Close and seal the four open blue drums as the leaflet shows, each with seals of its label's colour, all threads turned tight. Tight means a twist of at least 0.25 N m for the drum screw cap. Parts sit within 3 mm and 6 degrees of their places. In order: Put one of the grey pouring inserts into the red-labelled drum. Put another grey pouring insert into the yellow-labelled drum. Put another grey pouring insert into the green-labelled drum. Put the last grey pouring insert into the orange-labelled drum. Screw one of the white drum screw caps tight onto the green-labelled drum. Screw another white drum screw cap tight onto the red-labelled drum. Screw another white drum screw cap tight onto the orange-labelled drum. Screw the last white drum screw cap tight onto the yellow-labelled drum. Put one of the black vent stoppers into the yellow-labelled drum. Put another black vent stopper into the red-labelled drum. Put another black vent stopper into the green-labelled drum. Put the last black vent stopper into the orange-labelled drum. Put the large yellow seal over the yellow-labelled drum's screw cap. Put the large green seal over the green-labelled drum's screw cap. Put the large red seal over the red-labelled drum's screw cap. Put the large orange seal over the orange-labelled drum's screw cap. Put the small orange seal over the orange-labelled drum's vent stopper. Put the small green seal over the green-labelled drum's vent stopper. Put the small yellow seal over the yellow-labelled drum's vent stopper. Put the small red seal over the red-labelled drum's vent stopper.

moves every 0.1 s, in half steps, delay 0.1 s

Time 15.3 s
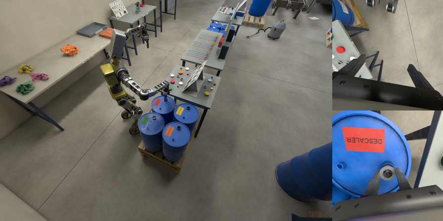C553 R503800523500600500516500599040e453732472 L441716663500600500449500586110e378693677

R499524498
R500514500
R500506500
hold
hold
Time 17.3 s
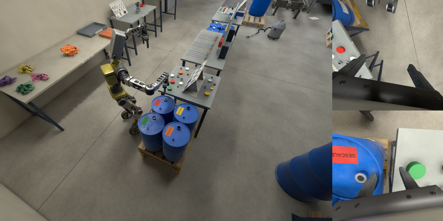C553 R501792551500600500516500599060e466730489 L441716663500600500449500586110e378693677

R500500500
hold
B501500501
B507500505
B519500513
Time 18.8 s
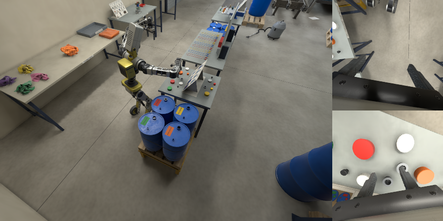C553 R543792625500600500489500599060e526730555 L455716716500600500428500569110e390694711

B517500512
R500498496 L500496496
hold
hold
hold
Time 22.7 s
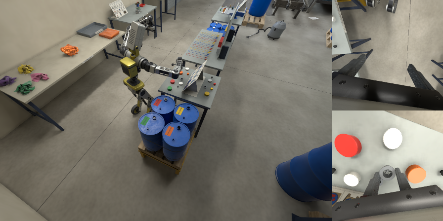C553 R545794625500600500495500600040e528738557 L455716719500600500426500567110e391693714

R495492393498530501500
R495500389499530503500
R496500391500530500500
R493500390500530500500
R493500390500530500500
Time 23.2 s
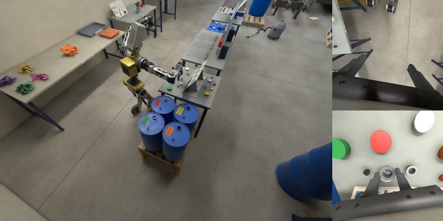C553 R543792593501600500525499597040e513729527 L455716719500600500426500567110e391693714

R496500391498530501500
R496500391498532501500e428470440
R496500391500532500500e424474445
R496500391500530500500e424474452
R498500390500530500500e432474465
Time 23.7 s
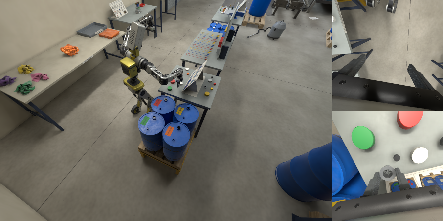C553 R542792564501600501552499585040e494721512 L455716719500600500426500567110e391693714

R502502389498530501500e439480472
R512500393498530501500e451488479
R524500394500530500500e465494487
R535500396500530500500e484500494
R542500399497530499500
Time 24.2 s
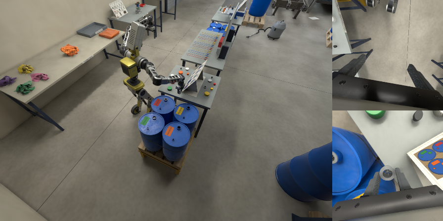C553 R546792534500600501574500567040e482718507 L455716719500600500426500567110e391694714

R549500402497532499500
R549500402499532498500
R549500402500530500500
R549500402500530500500e538522514
R548500405497530499500
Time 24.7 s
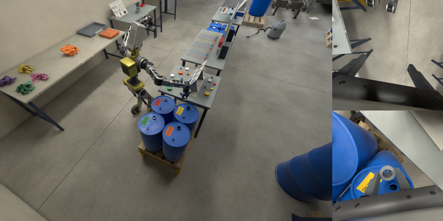C553 R559792508500600501590500543040e489721509 L455716719500600500426500567110e391694714

R547500408497528499500
R540500422497524499500
R533502436499520498500
R527500449499516498500
R518500472
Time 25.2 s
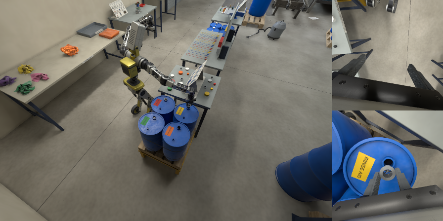C553 R568792488500600500597500523040e503727518 L455716719500600500426500567110e391694714

R506500491
R499500498498500501500
hold
R500502504
R495508522
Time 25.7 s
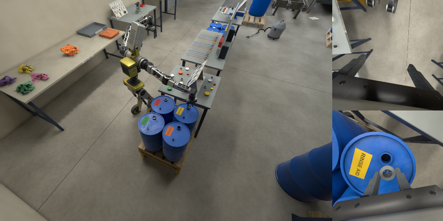C553 R569792486500600500598500522040e505728519 L455716719500600500426500567110e391694714

R489516535
R491522527
R496528512503500501500
R499530503
R500528500
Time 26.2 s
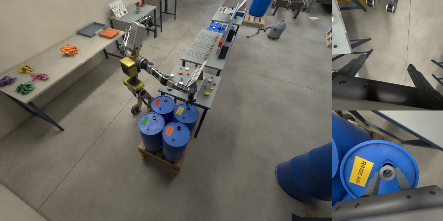C553 R567798492500600500598500522040e502727517 L455716719500600500426500567110e391694714

R500526500
R501524502
R500520500
R502512499
hold
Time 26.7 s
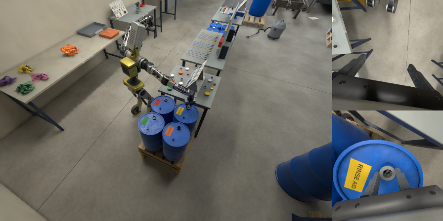C553 R568804492500600501598500522040e504729518 L455716719500600500426500567110e391694714

R500502500
hold
hold
R500502500500500500520
hold
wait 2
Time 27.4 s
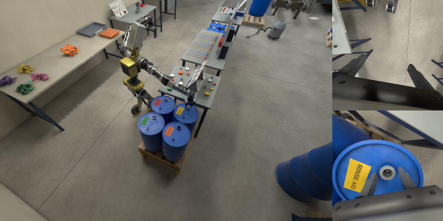C553 R568804492500600500598500522060e504729518 L455716719500600500426500567110e391694714

hold
hold
R499466503
R494436509
R478440533e454476465
R463460564
